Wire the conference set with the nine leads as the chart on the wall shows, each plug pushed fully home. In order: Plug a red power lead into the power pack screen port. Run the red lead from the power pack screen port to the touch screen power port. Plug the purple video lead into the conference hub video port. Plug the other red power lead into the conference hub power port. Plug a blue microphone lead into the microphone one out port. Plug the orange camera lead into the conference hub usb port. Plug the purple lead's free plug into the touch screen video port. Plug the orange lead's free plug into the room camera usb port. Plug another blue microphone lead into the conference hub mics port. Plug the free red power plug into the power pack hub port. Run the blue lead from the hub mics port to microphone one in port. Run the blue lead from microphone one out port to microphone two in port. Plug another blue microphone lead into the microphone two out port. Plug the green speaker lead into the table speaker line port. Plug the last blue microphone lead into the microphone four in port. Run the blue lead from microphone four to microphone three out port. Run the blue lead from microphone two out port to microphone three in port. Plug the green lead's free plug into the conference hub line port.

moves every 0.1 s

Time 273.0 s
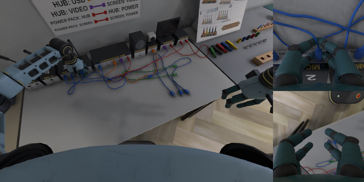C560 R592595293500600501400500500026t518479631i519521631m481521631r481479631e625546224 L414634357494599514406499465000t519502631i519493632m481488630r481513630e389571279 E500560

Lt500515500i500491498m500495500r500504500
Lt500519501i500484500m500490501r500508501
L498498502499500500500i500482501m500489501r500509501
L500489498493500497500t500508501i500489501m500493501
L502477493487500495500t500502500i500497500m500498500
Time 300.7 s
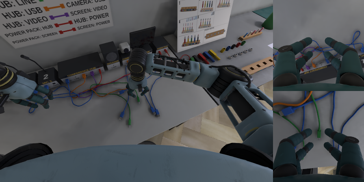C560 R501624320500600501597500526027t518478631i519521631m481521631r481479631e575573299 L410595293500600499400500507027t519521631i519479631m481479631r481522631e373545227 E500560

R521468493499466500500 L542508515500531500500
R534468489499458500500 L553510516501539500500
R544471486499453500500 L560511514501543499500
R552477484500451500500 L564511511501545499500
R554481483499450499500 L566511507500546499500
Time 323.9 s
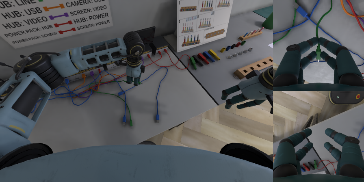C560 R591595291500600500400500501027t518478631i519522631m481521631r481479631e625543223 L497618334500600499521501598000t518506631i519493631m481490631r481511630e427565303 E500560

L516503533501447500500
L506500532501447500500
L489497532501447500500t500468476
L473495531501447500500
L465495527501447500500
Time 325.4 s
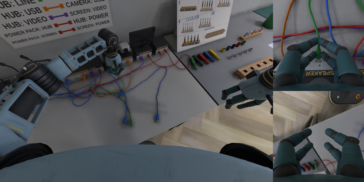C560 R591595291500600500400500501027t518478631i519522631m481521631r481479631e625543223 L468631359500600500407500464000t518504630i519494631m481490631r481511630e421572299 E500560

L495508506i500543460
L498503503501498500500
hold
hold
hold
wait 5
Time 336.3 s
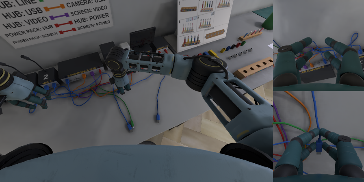C560 R481629327500600500552500415000t519496632i519508631m481514631r481489630e554567303 L407595292501600500400501500027t518521631i519478631m481478631r481522631e375539222 E500560

hold
R503496498501509501500
R506491496501520501500
R511486493501534501500
R514482492500544500500
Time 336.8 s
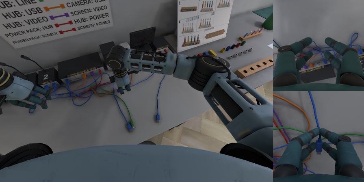C560 R483626326499600501534501406000t519496632i519508631m481514631r481489630e556567303 L407595292501600500400501500027t518521631i519478631m481478631r481522631e375539222 E500560

R515480491499548500500
R515479491499545500500
R513483492499531500500
R510487493
R506492496
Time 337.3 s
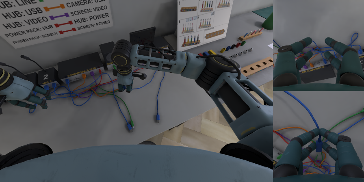C560 R488618323499600501480501402000t518497632i519508631m481514631r481489630e562567303 L407595292501600500400501500027t518521631i519478631m481478631r481522631e375539222 E500560

hold
hold
hold
hold
B500501501
B500501503
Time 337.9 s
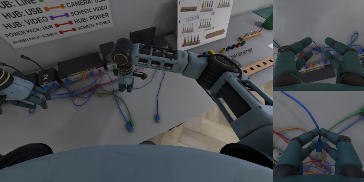C560 R488618322500600500479500402000t518497631i519508631m481514631r481489630e563567303 L407595292501600500400501500027t518521631i519478631m481478631r481522631e374539222 E500560

B501502505
B501504508
R501500499 B502505510
B502505512
B502506513
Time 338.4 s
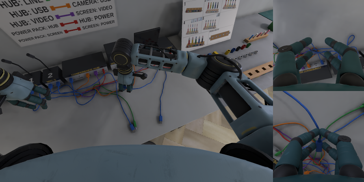C560 R488618322500600500479500402000t518497631i519508631m481514631r481489630e563567303 L407595292501600500400501500027t518521631i519478631m481478631r481522631e375539222 E500560

B502507515
B502507516
B502508517
B503508517
Rt500533474 B503508517
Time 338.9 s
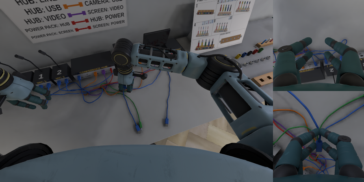C560 R488618322500600500479500402000t519497631i519508631m481514631r481489630e563567303 L407595292501600500400501500027t518521631i519478631m481478631r481522631e375539223 E500560

B502508517
Ri500457460 B502508517
B503508517
B503507516
B502507514
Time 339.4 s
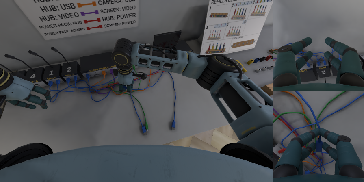C560 R489618322500600500479500402000t518498631i519507631m481514631r481489630e562567304 L407595292501600500400501500027t518521631i519478631m481478631r481522631e374539222 E500560

B501506513
B501505511
B501504509
B501503507
B501502505
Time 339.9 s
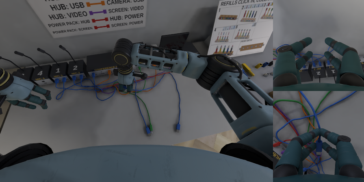C560 R489618322500600500479500402000t518498631i519507631m481514631r481489630e563567303 L407595292501600500400501500027t518521631i519478631m481478631r481522631e375539223 E500560

hold
B501501501
B501501502
B501502505
B500503507
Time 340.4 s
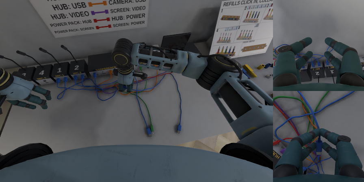C560 R488618322500600500479500402000t518498630i519507631m481514631r481489630e563567303 L407595292500600500400500500027t518521631i519478631m481478631r481522631e374539222 E500560

B501504509
B502505511
B502506513
B502507514
B502507515
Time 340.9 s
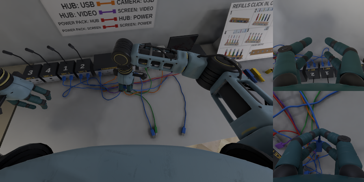C560 R488618322500600500479500402000t518498630i519507631m481514631r481489630e563567303 L407595292501600500400501500027t518521631i519478631m481478631r481522631e374539222 E500560

B502508516
B502508517
B503508518
B503508518
B503508517
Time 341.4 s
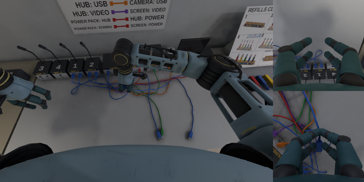C560 R489618322500600500479500402000t518499630i519507631m481514631r481489630e563567303 L407595292501600500400501500027t518521631i519478631m481478631r481522631e375539223 E500560

B502508517
B502507516
B502507515
B502506513
B502506512
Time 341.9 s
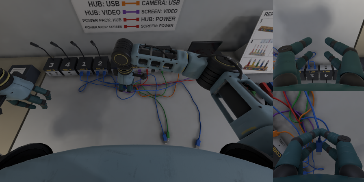C560 R489618322500600500479500402000t518499630i519507631m481514631r481489630e563567303 L407595292501600500400501500027t518521631i519478631m481478631r481522631e375539223 E500560

B502505510
B501504508
B500502506
hold
B501500501
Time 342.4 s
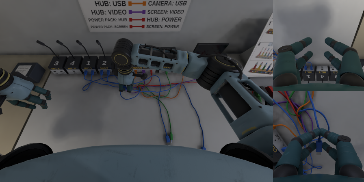C560 R489618322500600500479500402000t518499630i519507631m481514631r481489630e563567303 L408595292501600500400501500027t518521631i519478631m481478631r481522631e375539223 E500560

B501501502
B501502504
B501503506
B501504508
B501505511
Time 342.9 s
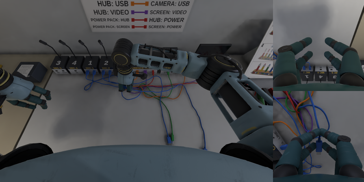C560 R488618322500600500479500402000t518498630i519507631m481514631r481489630e563567303 L407595292501600500400501500027t518521631i519478631m481478631r481522631e374539222 E500560

B502506513
B502507514
B502507516
B502508517
B503508517
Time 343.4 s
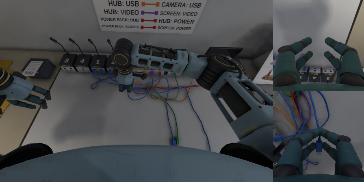C560 R488618322500600500479500402000t518499630i519507631m481514631r481489630e563567303 L407595292501600500400501500027t518521631i519478631m481478631r481522631e375539222 E500560

B503508517
B503508518
B502508517
B502507516
B502507515
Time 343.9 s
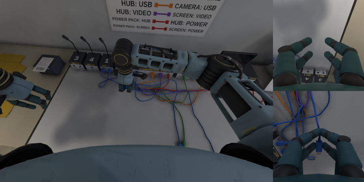C560 R489618322500600500479500402000t518499630i519507631m481514631r481489630e563567303 L407595292501600500400501500027t518521631i519478631m481478631r481522631e375539222 E500560

B502506514
B502506512
B502505510
B501504508
B500502505
